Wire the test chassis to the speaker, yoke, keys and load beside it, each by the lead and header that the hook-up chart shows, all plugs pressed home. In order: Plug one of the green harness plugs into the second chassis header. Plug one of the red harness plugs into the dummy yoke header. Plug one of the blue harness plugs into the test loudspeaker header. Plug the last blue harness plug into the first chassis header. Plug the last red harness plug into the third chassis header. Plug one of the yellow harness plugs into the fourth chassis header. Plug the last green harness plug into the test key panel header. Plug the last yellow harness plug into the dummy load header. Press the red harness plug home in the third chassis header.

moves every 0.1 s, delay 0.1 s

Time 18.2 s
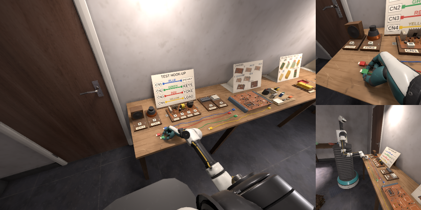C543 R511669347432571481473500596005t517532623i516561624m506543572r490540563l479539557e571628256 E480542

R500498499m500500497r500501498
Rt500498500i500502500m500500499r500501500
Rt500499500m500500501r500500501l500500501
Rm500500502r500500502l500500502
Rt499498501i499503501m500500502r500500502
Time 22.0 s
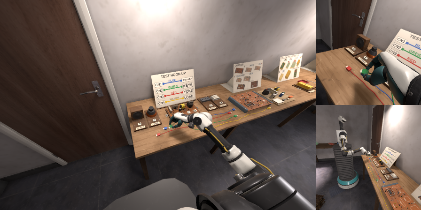C543 R525648358459591500434470569005t516533624i516561626m507545563r490543556l478542551e589614268 E480542

R512497515523482488500t501513496i502487496m500500499
R512497515522482489500t501512497i502489497
R512497515522481488500
R513497515523481488500i502488496
R513498516524482488500
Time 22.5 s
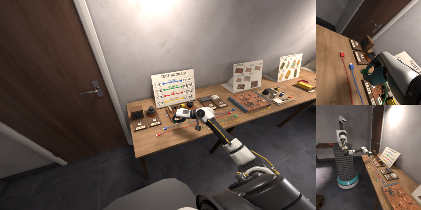C543 R533647368474593526411467530005t516533624i516561626m507545562r490543556l478542551e590611274 E480542

R514498516523482488500
R515498517523482488500
R517498520523482488500
R519499523522482488500
R521501526521483489500
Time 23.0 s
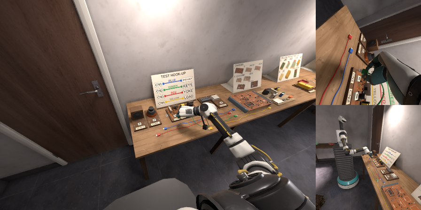C543 R541646378480581556402484488005t516533625i516561626m507545562r490543556l478542551e590608279 E480542

R521506529515489492500
R520510530507495496500
R514513525502498499500t502513496i502487496
R507515518t502515495i502485495
R503513511t502518494i503483494
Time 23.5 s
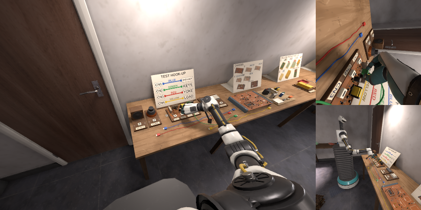C543 R551649392478570568405499470005t516533625i516561626m507545562r490543556l478542551e581607291 E480542

R501507506t502520493i503480492
R501502501t501517494i503482493
Rt501511497i502488496
hold
Ri502489496
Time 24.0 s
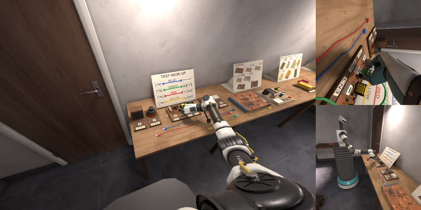C543 R553655396478570568405499469005t516533624i516560626m507545562r490543556l478542551e576606296 E480542

hold
hold
hold
R499497498
hold
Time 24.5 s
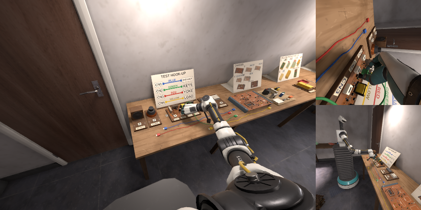C543 R553655396478570568405500469005t516533625i516561625m507545562r490543556l478542551e576606296 E480542

hold
hold
R499499498
R498500498
R498501498
hold
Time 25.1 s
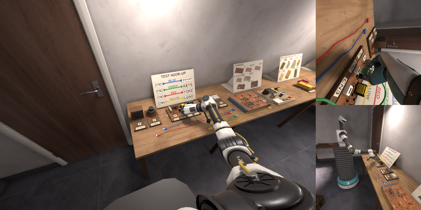C543 R552655396478570568405500469005t516533625i516561625m507545562r490543556l478542551e576607295 E480542

R499500499
R499501499
R499502499
R500502498500501501500
R500502498500502502500
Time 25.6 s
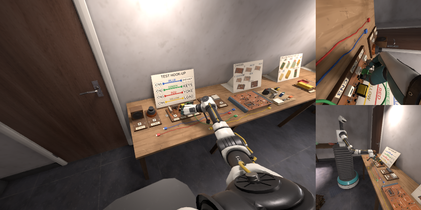C543 R552657396478570568405499469005t516533625i516561625m507545562r490543556l478542551e576607296 E480542

R500502498499502502500t501513496i501488496
R500502499t502516495i502485495
R500501499500501500500t503518494i503483494
Rt504520493i504481493
Rt504522492i504478492
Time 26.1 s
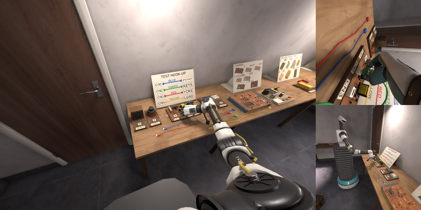C543 R553657396478569569404497472005t515533624i516561625m507545562r490543556l478542551e576607296 E480542

Rt504524490i504476490
R500502499t504522492i502478491
R500504499499502501500t504520493i503479492
R500505499499503502500t504519493i504480492
R500506499498503503500i503481493
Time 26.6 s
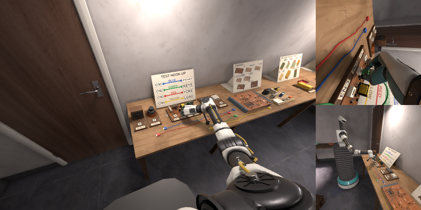C543 R553658397478569569404496474004t514534624i515561625m507545562r490543556l478542551e576607295 E480542

R500507499t504518493
R500506499499501501500t505518494i503482493
Rt505517494
Ri503482494
hold
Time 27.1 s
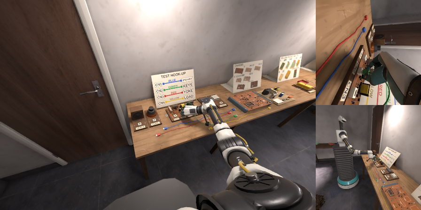C543 R553658397477569569403493476004t514534624i515561625m507545562r490543556l478542551e576607296 E480542

Rt506520493i504479492
R500506499499501500500t507523491i505475489
R500508499498502501500t507524491i505474489
R500510499498503501500
R500510499499502501500
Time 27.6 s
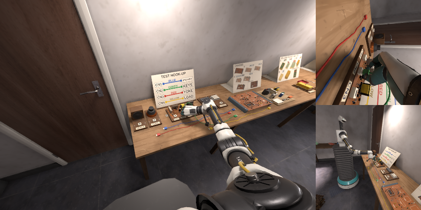C543 R553659397477569569403491477004t513534624i515561625m507545562r490543556l478542551e576607296 E480542

R500512499
R500510500499501500500
hold
Rt505524491i505474489
hold
hold
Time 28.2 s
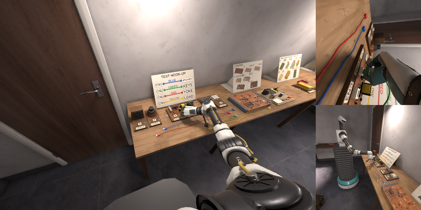C543 R553660397477568569403490479003t512535624i515561625m507545562r490543556l478542551e576608296 E480542

R500506499t503512496i502486495
R500503499t501500500i500499500
R500501499t501498500i500502500
R499499499t501495500i500503500
R499497500i500503499
R500495498
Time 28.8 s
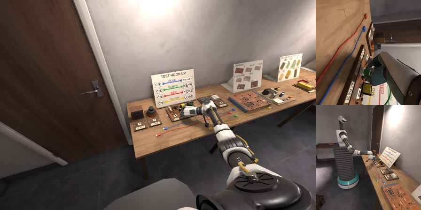C543 R553660396478570568403490479007t512532624i515564626m507545562r490543556l478542551e576608294 E480542

R502491492
R504486484t501499500m500499503r500498502l500499502
R507479475500500500500t502498501m500499506r500497504l500499503
R506474469498502501500r500498507l501498505
R496472467490507505500t502499501m500500505l501499503
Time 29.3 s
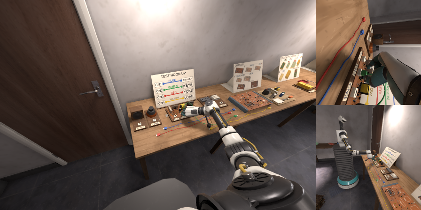C543 R555655391478570568403490479011t513529624i515566625m507544565r490541558l478541553e585607287 E480542

R483472468483513508500r500499504l501498504
R474477474479516510500t501500500r500500502
R470482481477517511500m499500502r500500502l501499503
R469488485476517512500r500500502
R471492486476518511500m500500502r500500502
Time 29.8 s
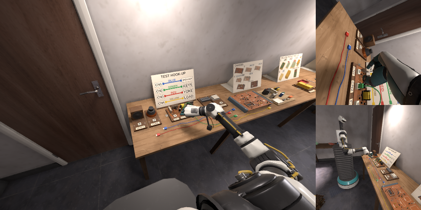C543 R547644376481584550403475506012t515528624i515567625m507544570r490540564l479539558e598602276 E480542

R473495486476518511500m500500502l500500501
R473497487477518511500m500500502
R473500487477518511500m500500502
R474503486476518511500m500500502
R475506486476518511500
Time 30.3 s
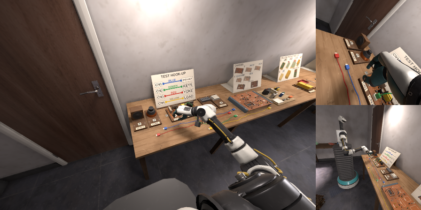C543 R532643368474595519419467548012t515528624i515567625m506543573r490540566l479539560e591610274 E480542

R475509487476518511500
R475511487477518510500
R474513486477518510500
R473518485477517510500
R473524486478516510500
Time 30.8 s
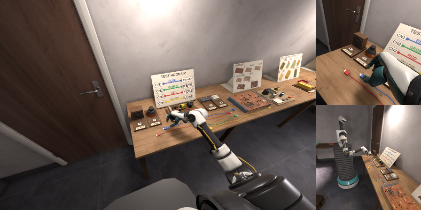C543 R519648360456590491446482582012t515528624i515567625m506543574r490540566l479539560e578621270 E480542

R475528488483513508500
R478529490488509505500
R483524493494505502500
R488517495
R494509497
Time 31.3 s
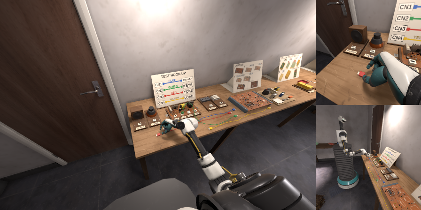C543 R507662355442579478465500594012t515528624i515567625m506543574r490540566l479539560e563630265 E480542

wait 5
R499499500
hold
hold
R500499500
hold
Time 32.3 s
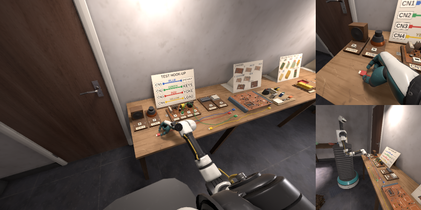C543 R505664354443579478465500594012t515528624i515567625m506543574r490540566l479539560e561630264 E480542

hold
R496502498
R493506497500501500500
R494507498
R497506499
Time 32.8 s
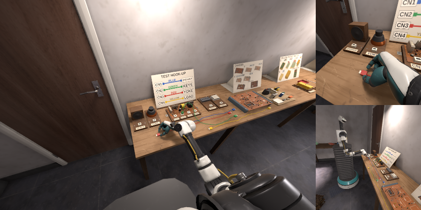C543 R504666354442579479465500594012t515528624i515567625m506543574r490540566l479539560e559631263 E480542

R499504500
R499502499
R499500499
hold
hold
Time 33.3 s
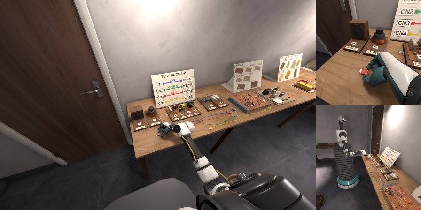C543 R504668354442579479466500594012t515528624i515567625m506543574r490540566l479539560e558631263 E480542

Rt500505500i500497500
hold
Ri500497500
Rt500504500i500496500
Rt500504500
Rt500500499i500501500
Rt501505498i501496498r500500499l500500499
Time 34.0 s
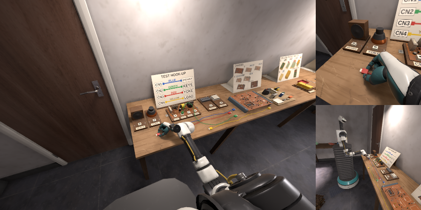C543 R504668354442579479466500594005t515533625i515563626m506543574r490540566l479539560e558631263 E480542

Rt501510497i502490497m500500497r500500497l501500497
Rt501514496i502486496
Rm500500497r500500497
R499497500m500500497r500500497l501501497
R499493500m500500497
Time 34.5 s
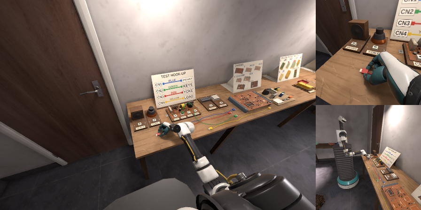C543 R504668354442579479466500594004t515534624i516562625m506543571r490540563l479539557e558631263 E480542

R499488500m500500497r500500497
R500485499m500500497r500501497l500500498
R500484499
R499485499t502513496m500500497r500501497l500500498
R499488499
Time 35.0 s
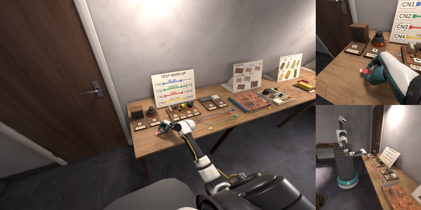C543 R504662354442579479466500594004t515534624i516562625m507544567r490541559l479540553e559631263 E480542

Rm500500497r500501498l500501499
hold
hold
R499489500504497498500m500501499r500501499l500501499
R498480499509493496500
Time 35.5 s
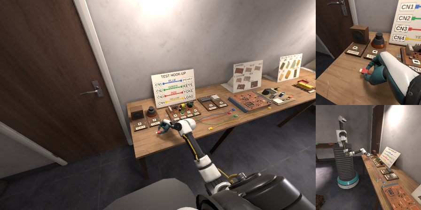C543 R504660354443579479466500594004t515534624i516562625m507544563r490542557l479541552e560631263 E480542

R497476500516488493500
R496479501521485490500
R495481504524483489500
R494485506524482489500
R493489508524481489500
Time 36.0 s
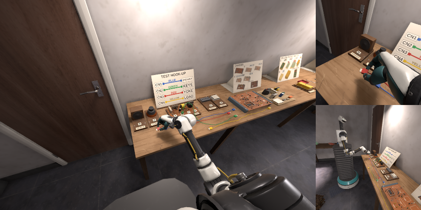C543 R503651356459591496442478579004t515534624i516562625m507545563r490542556l478541551e559631265 E480542

R493492509523482489500
R493493509523482489500
R494494508524482489500
R494496508524482489500
R494496509524482489500
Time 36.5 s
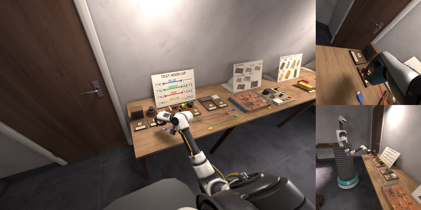C543 R501647361476594525416467543004t515534624i516562625m507545563r490542556l478541551e554631267 E480542

R494497509524482489500
R494498510524482489500
R494499510524482489500
R495499511524482489500
R495500512524482489500
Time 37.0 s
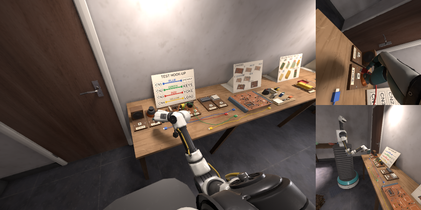C543 R499647368481581556403477500004t516534624i516562625m507545563r490542556l478541551e550631269 E480542

R494503514524483489500
R493505515520485490500
R494508516516488492500
R494513514509493496500
R495516512
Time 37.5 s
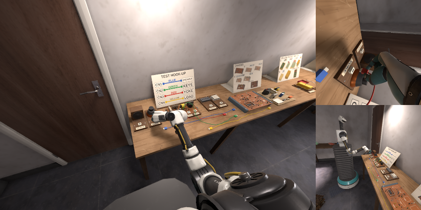C543 R496649376476562574404498471004t516534624i516562625m507545563r490542556l478541551e547630274 E480542

R496514508
R497508505
R498504502
R499500500
hold
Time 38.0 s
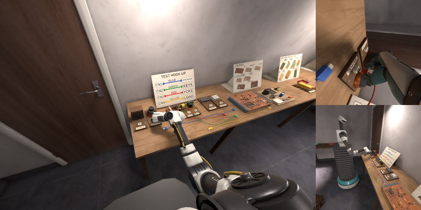C543 R494655381475561576405499469004t516534624i516562625m507545563r490542556l478541551e544629277 E480542

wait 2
R500500499
R500501499
R500502499
R500501499
R500502499
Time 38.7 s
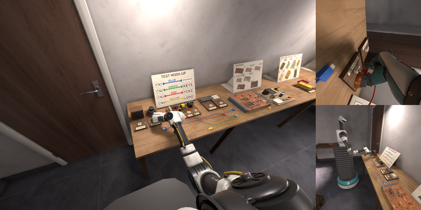C543 R495656381475561576405499469004t516534624i516562625m507545563r490542556l478541551e544629276 E480542

R500502499
R500503499500501500500
R500503499500502501500
R500503498499502502500
R500503498499501502500
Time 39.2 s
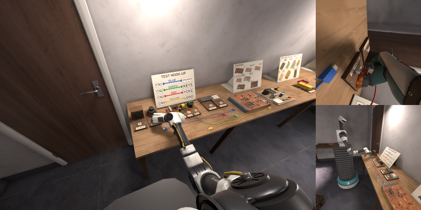C543 R495658381476560576404498471004t515534624i515562625m507545563r490542556l478541551e544630276 E480542

hold
hold
hold
R500504500499502501500t502515495i502485495r499501500
R500506500499503503500
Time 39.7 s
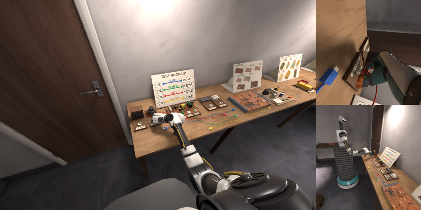C543 R495658381475560576404496472004t514534624i515562625m507545563r490542556l478541551e545630276 E480542

R500507499498503503500
R501508500498502502500t504515495
hold
R501506500499501500500
hold
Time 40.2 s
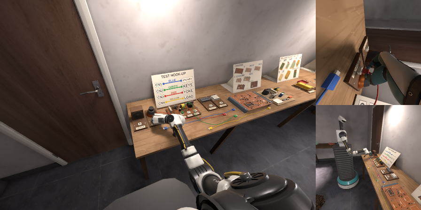C543 R495659381475560576404491475003t512535623i515563625m507545563r490543556l478541551e546630275 E480542

Rt506514496
hold
R500507501499500500500t507520492i504478491
R501508501499501501500t507522492i504477491
R501510500498502502500t507522491i504476490
R501511500498502501500
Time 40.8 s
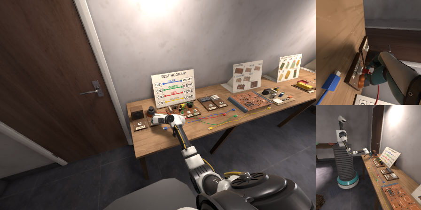C543 R495659381475559576403490476003t513536623i515563625m507545563r490543556l478541551e546630275 E480542

R501513500498502500500
R500514501
R500511501t509521492
Rt506522492
hold
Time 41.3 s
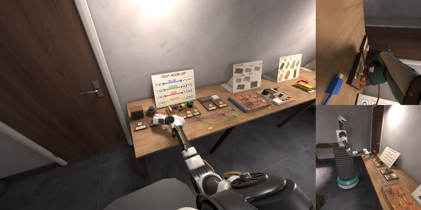C543 R495661382475559577403487479002t511537623i515563625m507545563r490543556l478541551e546630275 E480542

hold
R501507500t504511496i502487496
R501505500t501500500i500499500
R501503500t501497500i500502500
R500500500t501496500i500502500
R500497501t501497500
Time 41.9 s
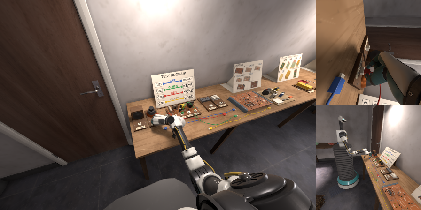C543 R496661381476560576403488479005t511535623i515566625m507545563r490543556l478541551e546630274 E480542

R500495499
R502491492
R504487485
R508481478499501501500
R512477474496502502500t501496501i500498500m500499504r500499502l500499502
